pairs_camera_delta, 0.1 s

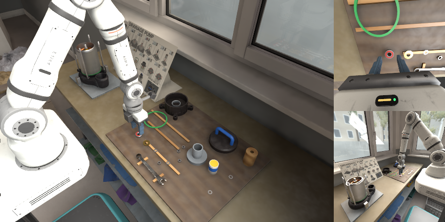R -126 76 1023, 1 73 69, 67 51 -55, 42. Base. Camera 809, -1 -73 -68

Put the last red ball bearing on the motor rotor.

position x=+1 y=+7 z=+8 | base forward=+0 left=+0 turn_left=+0.0
